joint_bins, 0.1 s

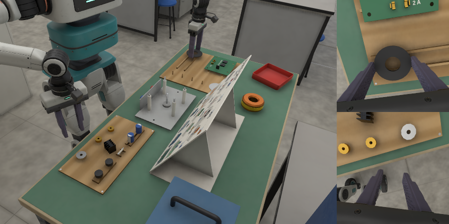R joints 102 75 -116 121 -95 76 -120, 366 -341 35, 0 0 -100, -25 -97 0, 45. L joints 97 86 -111 114 85 -77 38, 356 428 26, 0 0 -100, 17 -99 0, 83. Torso joints 387. Base. Camera 988 -679 686, -43 62 -65, 79 61 5

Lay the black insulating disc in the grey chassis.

128 128 128 128 128 128 128 90 134 129 137 131 134 114 129 149 128 128 128 128
